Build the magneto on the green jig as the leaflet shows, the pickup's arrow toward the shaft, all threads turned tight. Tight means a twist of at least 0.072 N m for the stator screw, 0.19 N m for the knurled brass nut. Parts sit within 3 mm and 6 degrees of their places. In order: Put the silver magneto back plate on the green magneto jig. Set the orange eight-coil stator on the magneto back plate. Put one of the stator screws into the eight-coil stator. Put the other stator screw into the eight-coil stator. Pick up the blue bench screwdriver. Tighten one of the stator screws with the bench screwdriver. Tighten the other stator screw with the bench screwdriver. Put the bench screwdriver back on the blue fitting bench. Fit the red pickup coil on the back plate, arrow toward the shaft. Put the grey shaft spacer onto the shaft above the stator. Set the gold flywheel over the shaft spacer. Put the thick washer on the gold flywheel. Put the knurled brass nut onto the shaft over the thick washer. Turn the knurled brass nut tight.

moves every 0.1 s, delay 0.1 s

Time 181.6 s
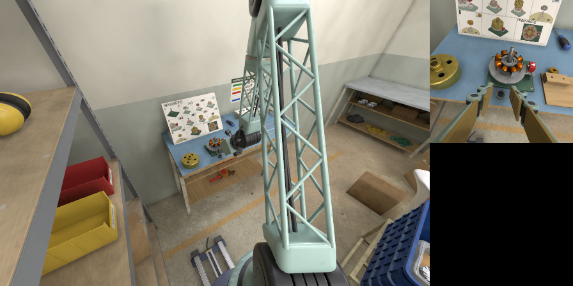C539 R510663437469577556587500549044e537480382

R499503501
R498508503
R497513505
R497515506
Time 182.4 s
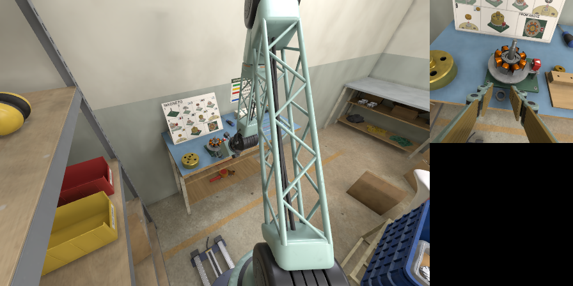C539 R509670439469577555587500549044e535486389

hold
R500500500500500500460
R500500500500500500460
R500500500500500500460
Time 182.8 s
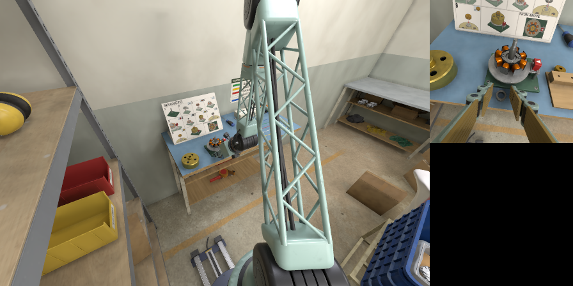C539 R509670439469577555587500549033e535486389

R500500500500500500460
hold
hold
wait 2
R500494500
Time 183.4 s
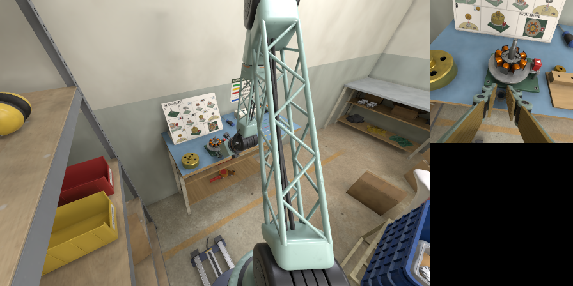C539 R509670439469577555587500549025e535486389

R500486500
R500472501500499500500
R499460503500498500500
R498450505500496500500
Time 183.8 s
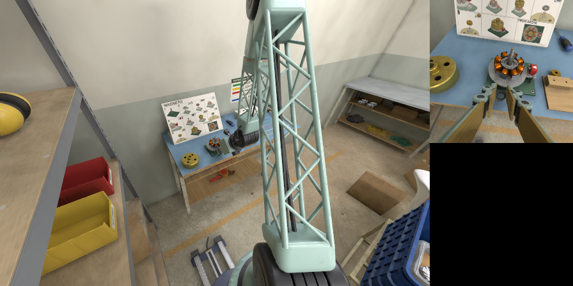C539 R509657440468577555586500550025e536477379

R497446507500494500500
R497449509499493500500
R496455512500492501500
R495470516500489501500
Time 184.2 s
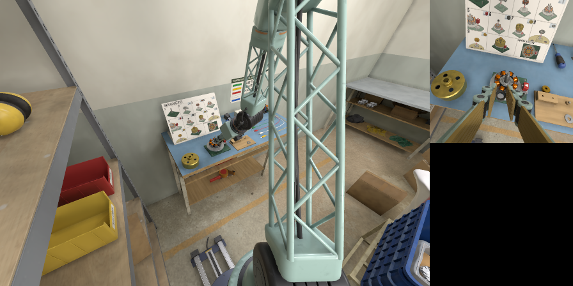C539 R507638444464578551582500558025e539461360

R493483520501485501500
R492494523501483501500
R491499524501482501500
R492504523501483501500
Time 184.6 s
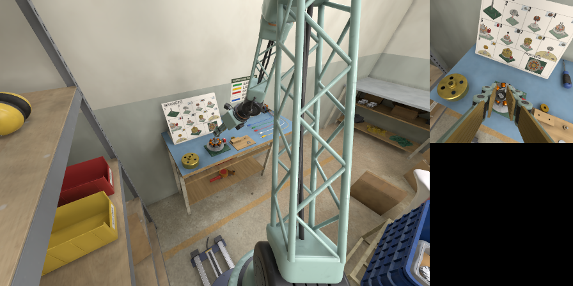C539 R504634454452578540564500577025e542463363

R493510522500484501500
R494512516501488501500
R497511509501493501500
R499506503
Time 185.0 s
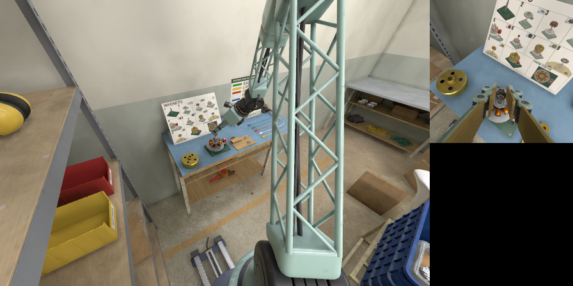C539 R502638459446578532552500586025e545471372

hold
hold
hold
R499501500
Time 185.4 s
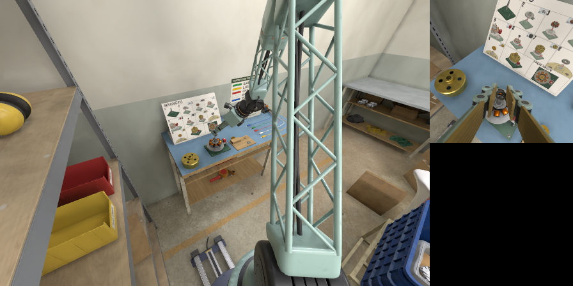C539 R502639460446577533552500585025e545471373

R499503500499499499500
R499507500499499498500
R500512500
R500517500
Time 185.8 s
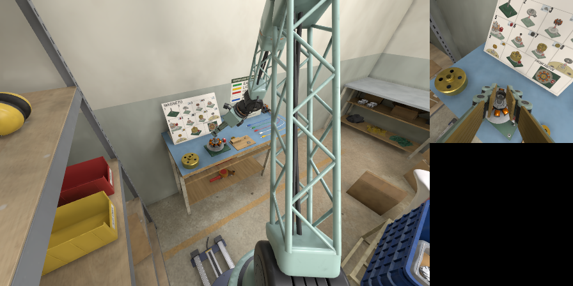C539 R502642460447579532551500586025e544472375

R500519501
R500519500
R501519500
R500520500
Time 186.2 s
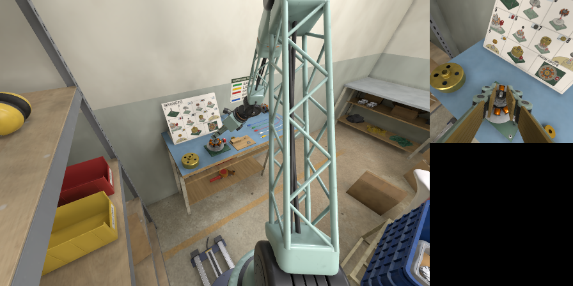C539 R502650460447578532551500586025e545478380

R500515500
R500509499
hold
R500502500
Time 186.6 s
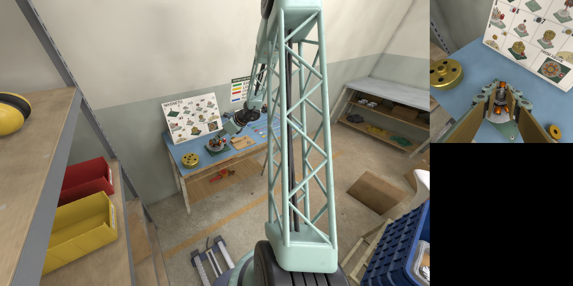C539 R502654460446578532551500586025e545480383

R500502500499500499500
hold
hold
R500502500500500500513
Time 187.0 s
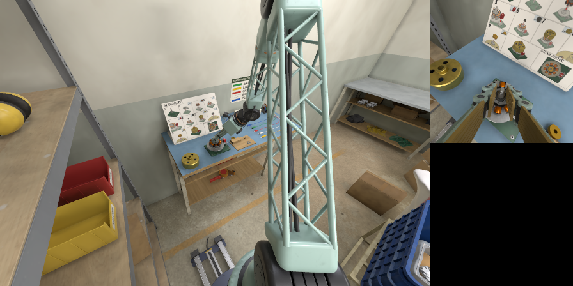C539 R502654460447578532551500586025e545480383

hold
hold
hold
hold
